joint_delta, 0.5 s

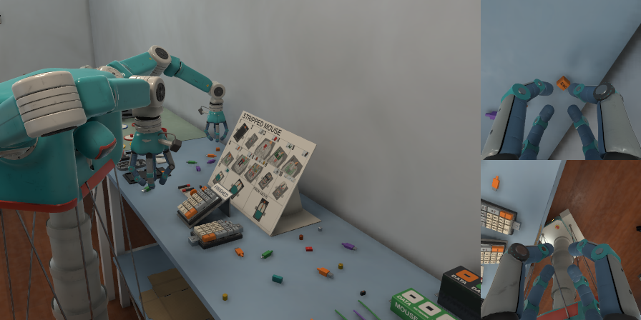R joints 105 66 -83 129 -71 81 69, 335 -185 262, 1 -1 -100, -97 -24 -1, 29, tips 0 -21 123, 22 0 123, 0 21 123, -21 0 123. L joints 52 95 -91 62 -58 58 75, 326 731 60, 1 0 -100, -27 96 0, 30, tips 0 21 123, 22 0 123, 0 -22 123, -22 0 123. Torso joints 438. Base. Camera 660 -1132 702, -11 92 -37, 99 12 1

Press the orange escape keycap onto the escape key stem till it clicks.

Rt500500500i500500500m500501500r500500500 L455437501434529467468499i499500500m500500500r499500500 B500500500
